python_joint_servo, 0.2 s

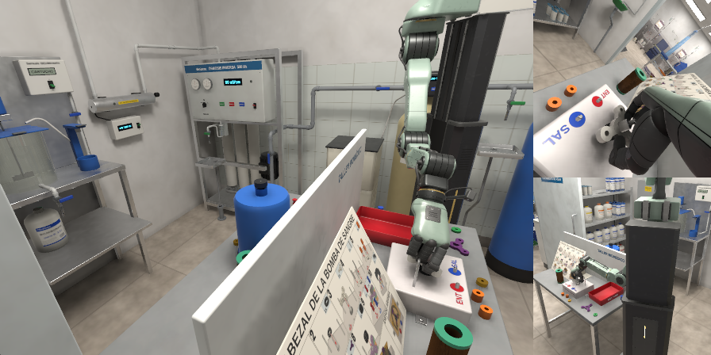R joints -73 27 76 -9 -65 1, 303 645 83, 15 -4 -99, 34 94 1, 15, tips 23 32 129, 24 78 131, 8 54 75, -14 52 67. Torso joints 705. Base. Camera 670 1204 576, 4 -92 -38, -100 -3 -5
arm.servo_j([-1.269, 0.464, 1.330, -0.163, -1.140, 0.011])
arm.gripper.move(0.015)
arm.move_thumb(0.023, 0.032, 0.129)
arm.move_index(0.024, 0.078, 0.131)
arm.move_middle(0.008, 0.054, 0.075)
arm.move_ring(-0.014, 0.052, 0.067)
torso.move(0.705)
base.move(0.000, 0.000, 0.000)

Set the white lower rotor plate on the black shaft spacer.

arm.servo_j([-1.269, 0.460, 1.300, -0.166, -1.105, 0.017])
arm.gripper.move(0.000)
arm.move_thumb(0.023, 0.039, 0.126)
arm.move_index(0.025, 0.069, 0.127)
arm.move_middle(0.008, 0.053, 0.076)
arm.move_ring(-0.014, 0.052, 0.068)
